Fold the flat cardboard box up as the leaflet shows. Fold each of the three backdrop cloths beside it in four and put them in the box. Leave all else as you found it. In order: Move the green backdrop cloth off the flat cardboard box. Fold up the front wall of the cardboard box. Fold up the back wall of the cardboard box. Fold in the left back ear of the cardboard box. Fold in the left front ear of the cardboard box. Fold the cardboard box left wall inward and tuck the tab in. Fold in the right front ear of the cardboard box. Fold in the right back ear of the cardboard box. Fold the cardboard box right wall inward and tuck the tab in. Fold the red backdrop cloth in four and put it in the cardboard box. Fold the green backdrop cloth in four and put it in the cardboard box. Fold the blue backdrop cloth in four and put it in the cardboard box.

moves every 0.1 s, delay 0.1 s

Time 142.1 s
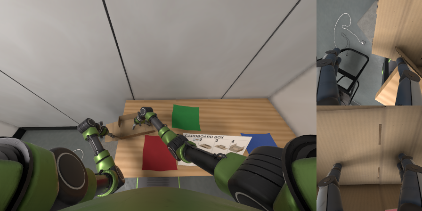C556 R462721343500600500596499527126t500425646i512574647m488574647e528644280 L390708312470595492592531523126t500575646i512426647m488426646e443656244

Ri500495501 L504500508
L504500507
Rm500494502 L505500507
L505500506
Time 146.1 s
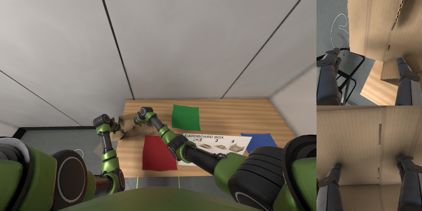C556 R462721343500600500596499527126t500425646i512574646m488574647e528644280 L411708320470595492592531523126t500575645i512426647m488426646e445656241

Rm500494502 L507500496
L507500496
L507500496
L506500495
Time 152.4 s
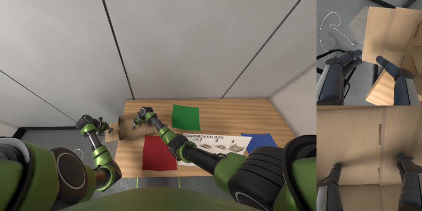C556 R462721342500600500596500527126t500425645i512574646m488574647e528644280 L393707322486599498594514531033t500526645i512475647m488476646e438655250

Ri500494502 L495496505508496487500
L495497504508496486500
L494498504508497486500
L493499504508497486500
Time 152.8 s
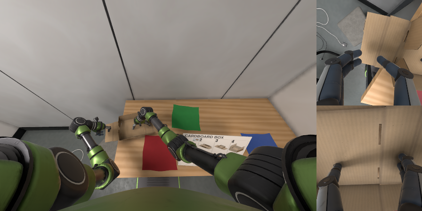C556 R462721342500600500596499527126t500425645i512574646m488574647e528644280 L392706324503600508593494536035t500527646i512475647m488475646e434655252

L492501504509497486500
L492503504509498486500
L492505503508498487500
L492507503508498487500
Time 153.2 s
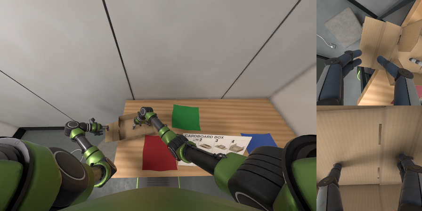C556 R462721343500600500596499527126t500425645i512574646m488574647e528644280 L389707325518597518590476537035t500527646i512475647m488475646e430654254

L492509503508498486500
L492510503509498486500
Rt500505503 L492512502508498486500
Ri500494503 L492514502508498486500
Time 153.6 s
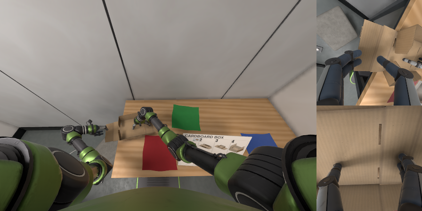C556 R462721342500600500596500527126t500425646i512574646m488574647e528644280 L387710327533591527584459536035t500527646i512475647m488475646e424652256

L492515502508498487500
Rt500505502 L492516501508499487500
L493513501506499489500
L495510501505499492500
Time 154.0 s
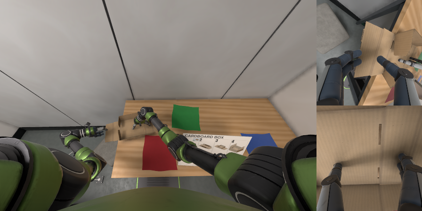C556 R462721343500600500596500527126t500425646i512574647m488574647e528644280 L385714327545582535576444533035t500527646i512475647m488475646e415649260

hold
Rt500504501i500494502
hold
hold
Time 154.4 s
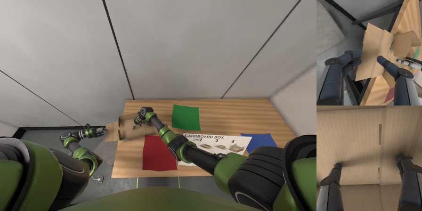C556 R462721343500600501596500527126t500425646i512574647m488574647e528644280 L384716328548579537574440532035t500527646i512475647m488475646e413648261

L501503499
L501507499
Ri500494502 L501511499
L501515500
L502517500
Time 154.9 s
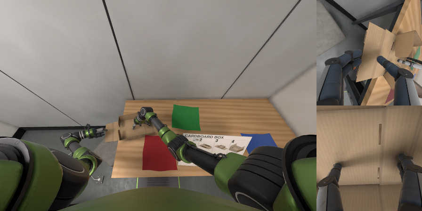C556 R462721343500600500596499527126t500425645i512574647m488574647e528644280 L384718327548579537574441532035t500527646i512475647m488475646e411647261

L505517500
L508514501
L512510502
L516506504
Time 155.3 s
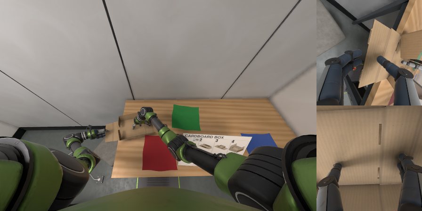C556 R462721342500600500596499527126t500425645i512574647m488574647e528644280 L386723327548579537574440532035t500527646i512475647m488475646e411647262

L518502504
L516500504
L513500502
L508500502
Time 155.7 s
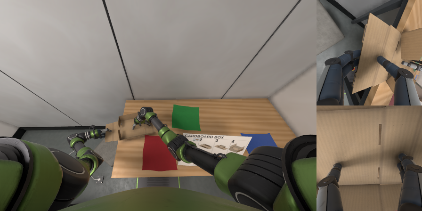C556 R462721342500600500596499527126t500425645i512574647m488574647e528644280 L391724329548580537574441532035t500527646i512475647m488475646e415649261

hold
hold
hold
hold
hold
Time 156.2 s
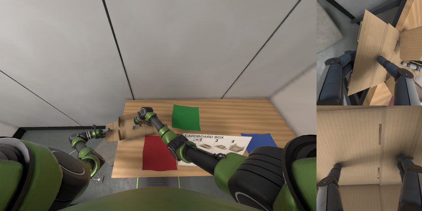C556 R462721342500600500596499527126t500425645i512574647m488574647e528644280 L392724329548580537574441532035t500527646i512475647m488475646e416649261

hold
hold
L501499500
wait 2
L501500500
Rt500505502
L501500500
L501497500
Ri500493502 L502494501
L502490501499501501500
L502486501499501502500
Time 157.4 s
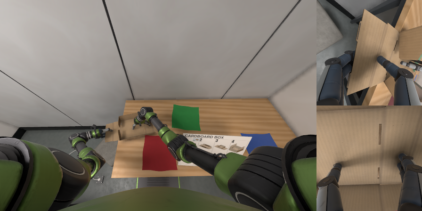C556 R462721342500600500596499527126t500425645i512574646m488574647e528644280 L393723329548580537574441532035t500527646i512475647m488475646e417650260

L502484500498501503500
L502483500498501504500
L502483500498501504500
Ri500494503m500494503 L503483501498501504500
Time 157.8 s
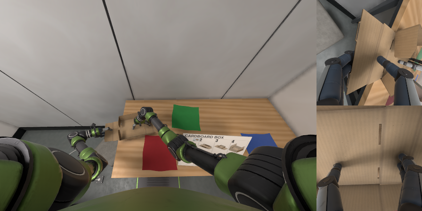C556 R462721342500600500596499527126t500425645i512574646m488574647e528644280 L393718329545582535576444533035t500527646i512475647m488475646e421651258

L504483501498501504500
L505483502498501504500m500500501
Rm500494502 L506483501498501504500
L507483501498501504500
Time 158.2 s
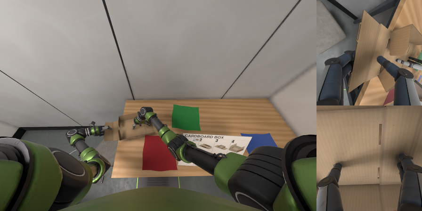C556 R462721342501600500596499527126t500425645i512574647m488574647e528644280 L394713330542585533579448533036t500527646i512474647m488474647e424652257

L507483501499501504500
L508483502499501504500i500502499m500502499
L509484502498501504500
L510485502498500504500
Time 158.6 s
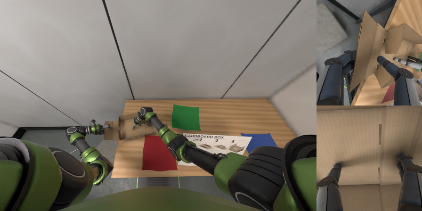C556 R462721342501600500596499527126t500425645i512574647m488574647e528644280 L396708330538587531582452533036t500527646i512474647m488474647e428653255

Rt500504503 L510485502498500504500m500502499
L511486502498501504500
L512486503499501504500i500501500
Rt500505502i500494502 L512487503499501504500
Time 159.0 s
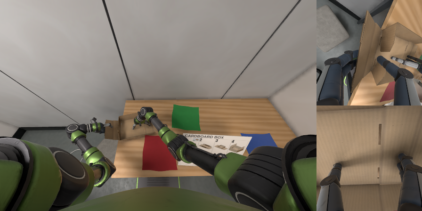C556 R462721343500600500596500527126t500425646i512574647m488574647e528644280 L398704331535589529584457534036t500527646i512475646m488474647e430654254

L513488503498501503500m500503499
Rt500505501 L513488503498501503500
L513489503498501504500i500500501
Rt500505501i500494502 L514489503498501504500
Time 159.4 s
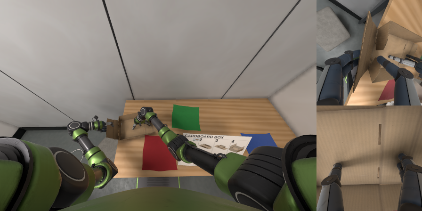C556 R462721343500600500596500527126t500425646i512574647m488574647e528644280 L402700332531591527586461533035t500527646i512475646m488474647e433654252

L515490503498501504500
Rm500494502 L515490503499501504500m500503499
Ri500494502 L515491503499500504500i500500499
L516492504499501504500
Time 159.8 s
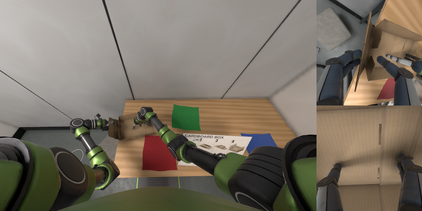C556 R462721342501600500596499527126t500425645i512574647m488574647e528644280 L407697333527593524588466533035t500527646i512475647m488474647e436655251

Rm500494502 L517493504498501504500m500503499
L517494504498501504500
L517494504498500504500m500503499
L517495503499501503500
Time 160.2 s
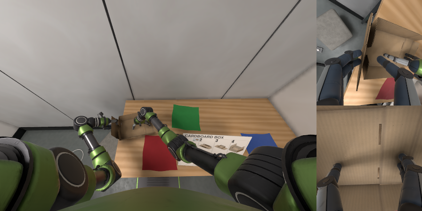C556 R462722342501600500596499527126t500425645i512574646m488574646e528644280 L411695334523595523590470533035t500527646i512475646m488474646e438655250

L517496503499501503500
L517497503499501504500m500503500
L518497504499501504500
L518498504498501504500
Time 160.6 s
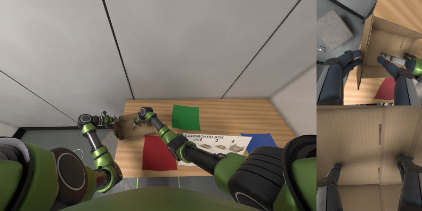C556 R462722342501600500596499527126t500425645i512574646m488574646e528644280 L417693335519596521591475532035t500527646i512475646m488475646e440656248

Rt500505503 L518499504498500504500
L517500503499500504500
L515500503499500503500
L512500503499501502500
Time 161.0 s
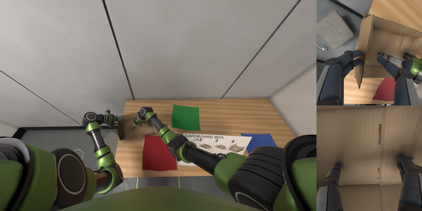C556 R462721342500600500596500527126t500425646i512574646m488574646e528644280 L422693336514597519592480533035t500527646i512475646m488474647e442656246

hold
L504500501
hold
Ri500494503m500494503
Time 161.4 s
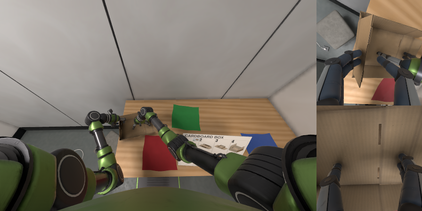C556 R462721343500600500596500527126t500425646i512574646m488574646e528644280 L425693337513597518593482532035t500527646i512475646m488474647e442656247

Rt500506502 Lm500504499
hold
Rt500505501
Ri500494502
Rm500494502 L499500500t500508500i500491500m500495499
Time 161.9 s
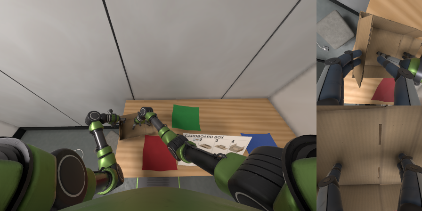C556 R462721343500600500596499527126t500425645i512574647m488574647e528644280 L425693337513597518593481532035t500527646i512475646m488474647e442656247

L495500499501499499500t500510500i500490500m500491499
L490500498502498497500m500490499
L485500496502497495500m500492499
Rt500505503m500494502 L481500496502497495500m500495499
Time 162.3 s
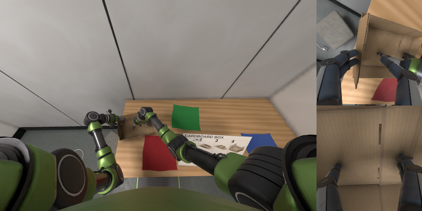C556 R462722342501600501596499527126t500425645i512574647m488574647e527644280 L422693336516597520592478533054t500536646i512465646m488464646e442656247

L479500496502498496500m500497500
L479502496m500499500
L480505495m500501501
Rt500506502 L480507495m500503501
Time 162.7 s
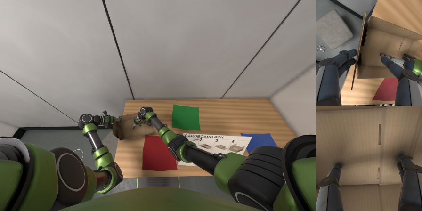C556 R462721343500600500596499527126t500425646i512574647m488574647e528644280 L415694335519596522590474534057t500536646i512465646m488461646e440656248

L480508495
L480506495500499499500
Ri500494502 L480504495500499498500m500502500
L479502495501499497500m500502500
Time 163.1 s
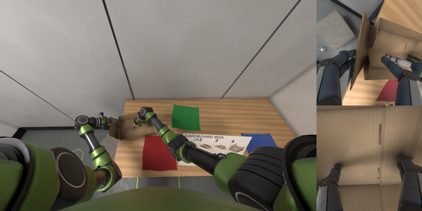C556 R462721342500600500596499527126t500425645i512574647m488574647e528644280 L409696333520596522590473535056t500536646i512465646m488463647e438655250

L478500495502498495500
Ri500494502 L478500495502498495500m500501500
L478500495502498495500
L479500495502498496500
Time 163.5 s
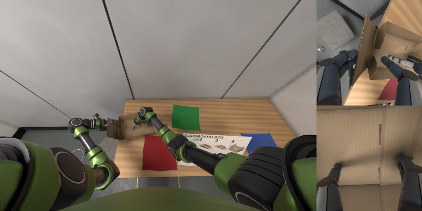C556 R462721342500600500596499527126t500425645i512574646m488574646e528644280 L403696332524594524588468536055t500536646i512465646m488464647e435655251

L479499495501499497500
L479499494501499497500
L479500494501499498500
L478500494501499498500
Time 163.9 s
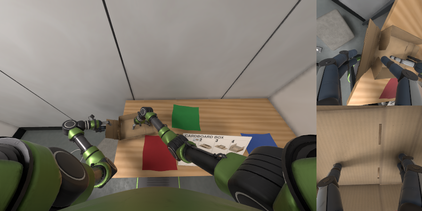C556 R462721342500600500596499527126t500425645i512574646m488574646e528644280 L395696330528592526586464536055t500536646i512465646m488464647e430654253

L479500494501499498500
Rt500506503 L479499494501499498500
L480499494
L480500494501499499500
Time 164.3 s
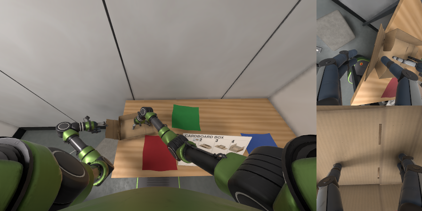C556 R462721342500600500596500527126t500425646i512574646m488574646e528644280 L388696328529591528585461537055t500536646i512465646m488464647e426653255

L484500496
L490500497500499500500
L496500499
hold
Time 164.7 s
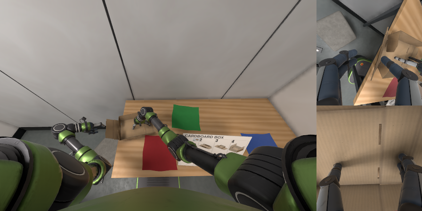C556 R462721343500600500596500527126t500425646i512574646m488574646e528644280 L384696327530591529584461537055t500536646i512465646m488464647e424652256

Rm500493503
Rt500506502 L500500500
Ri500494503
hold
L499501499500498500500
Rt500505502 L498503498500496499500
L495506495500494499500
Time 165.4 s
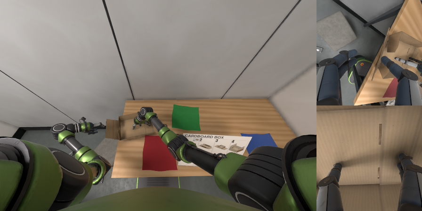C556 R462721342500600500596500527126t500425646i512574647m488574647e528644280 L383696327529591529583461539055t500536646i512465646m488464647e424652256

L494509494500493498500
Rm500493502 L495511494500492498500
Ri500493502 L497513495500492498500
L499515496500493499500
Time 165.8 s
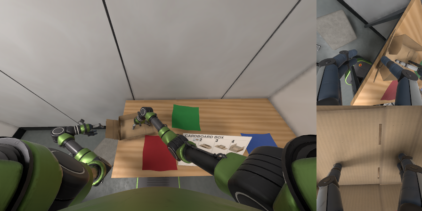C556 R462721343500600501596499527126t500425645i512574647m488574647e528644280 L381700325529590532579459546055t500536646i512465646m488464647e425653254

L500515498500495500500
L501516499500496500500
L501515500
L502513500500498500500
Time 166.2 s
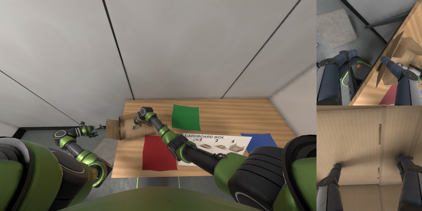C556 R462721343500600500596499527126t500425645i512574647m488574646e528644280 L381704324528590533576458549055t500536646i512465646m488464647e426653253

L502510500
hold
Rm500493503
L501501500
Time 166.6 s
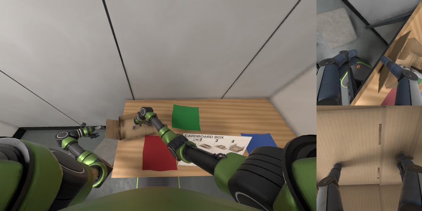C556 R462721343500600500596499527126t500425645i512574647m488574646e528644280 L382707324527590533576458550055t500536646i512465646m488464647e426653253

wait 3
L503500500
L505500501
L509499502
L511499502
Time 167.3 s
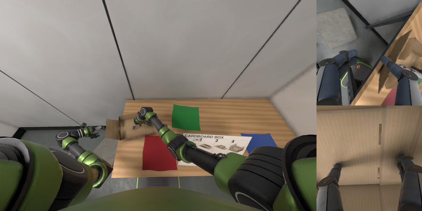C556 R462721343500600500596499527126t500425645i512574647m488574647e528644280 L382707324527590533576459550055t500536646i512465646m488464647e427654252

L513499503
L513499503
L514498503499500500500
Ri500494502 L514498503
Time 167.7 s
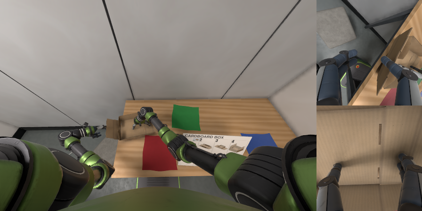C556 R462721343501600500596499527126t500425645i512574647m488574647e528644280 L386707325527590533576459550055t500536645i512465646m488464647e430654251

L514496503499501500500
L512495504499502500500
L511493504499503500500
L510492504499503500500
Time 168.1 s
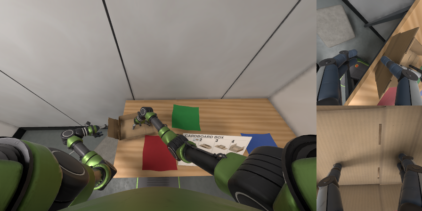C556 R462721343500600500596499527126t500425645i512574646m488574647e528644280 L390706326528591532576459550055t500536645i512465646m488464647e432655251

L510491503499504500500t500501500
L511491503499504501500
L511491503499504501500
L512492504498503500500
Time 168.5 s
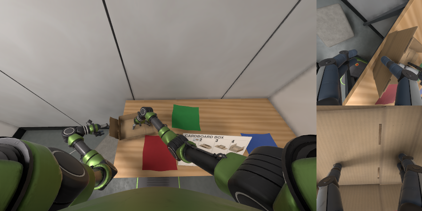C556 R462721343501600500596499527126t500425645i512574646m488574647e528644280 L393703327528591530579460547055t500537645i512465646m488464647e433655251

L512493504498503500500
L512493504499503500500
Ri500494503 L512494504499504500500
L513494504499504500500
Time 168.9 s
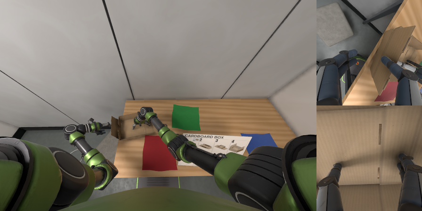C556 R462721342501600500596499527126t500425645i512574646m488574647e528644280 L397701328529592527580461545055t500537645i512465646m488464647e433655251

Rm500494502 L513494504499504500500
L513495504499503500500
Ri500494502 L513495504499503500500
L513496504498503501500
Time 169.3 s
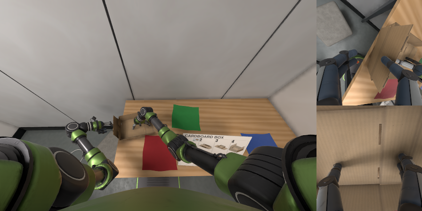C556 R462721343500600501596499527126t500425645i512574647m488574647e528644280 L401699330530592525582462542055t500537645i512465646m488464647e434655251

L513496504498503501500
L513496504499503500500
L513497505499504500500
L513498505499505499500
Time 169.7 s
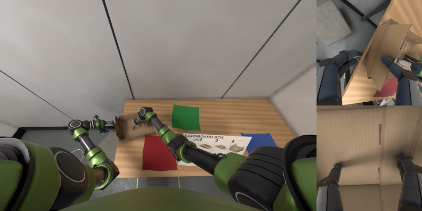C556 R462721342500600501596499527126t500425645i512574647m488574646e528644280 L405698331530593522584463540055t500536645i512465646m488464647e435655251

L513499505499506499500
L513499505499506499500
Ri500494502 L514500505499506499500
L513502505499506499500t500502500
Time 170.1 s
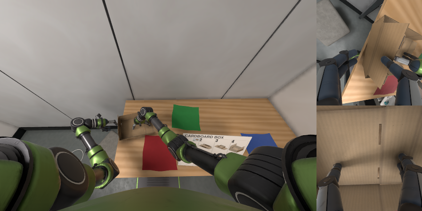C556 R462721342500600500596499527126t500425645i512574647m488574646e528644280 L409698332532593519586463535054t500536645i512465646m488464647e434655253

L513503505499506499500
L513504505499506499500
L513505505498506499500
L512507505498507499500t500504500
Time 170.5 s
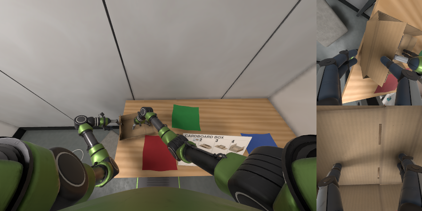C556 R462721342500600500596499527126t500425645i512574647m488574646e528644280 L413698334535593516588462530054t500535645i512465646m488464647e434654255

L512508504498507499500t500504501
L511509504499506498500
Rm500494503 L511510503499505498500t500504501
L510510503499505499500
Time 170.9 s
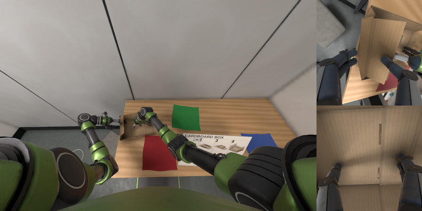C556 R462721342500600500596499527126t500425645i512574647m488574646e528644280 L416701335537592511589461525055t500536645i512465646m488464647e433654257

L508509503499504499500
L506508502
Rt500505503 L504506501t500503500
hold
